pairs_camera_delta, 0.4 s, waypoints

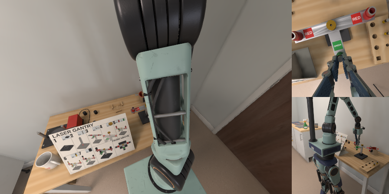R 46 102 697, -4 61 79, 93 -26 25, 12. Base. Camera 784, 0 -70 -71

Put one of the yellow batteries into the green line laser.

position x=+0 y=+4 z=+4 grip=-12 | base forward=+0 left=+0 turn_left=+0.0
